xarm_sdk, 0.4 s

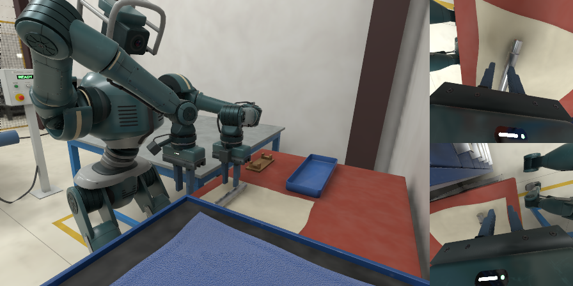R 374 -72 930, 1 0 -100, -100 -3 -1, 28. L 417 90 903, 1 0 -100, 100 4 1, 28. Base. Camera 806 -518 1248, -57 77 -29, 80 60 2
right.set_servo_cartesian([373.5, -72.0, 930.0, -179.7, 0.2, -88.2])
right.set_gripper_position(215)
left.set_servo_cartesian([417.1, 90.0, 902.9, 179.3, -0.1, 92.4])
left.set_gripper_position(216)
base.move(0.0, 0.0, 0.0)

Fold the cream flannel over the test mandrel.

right.set_servo_cartesian([378.4, -59.8, 882.8, -179.4, 0.4, -88.2])
left.set_servo_cartesian([371.2, 156.9, 887.8, 179.6, -0.1, 92.4])
base.move(-0.1, -0.1, 0.0)
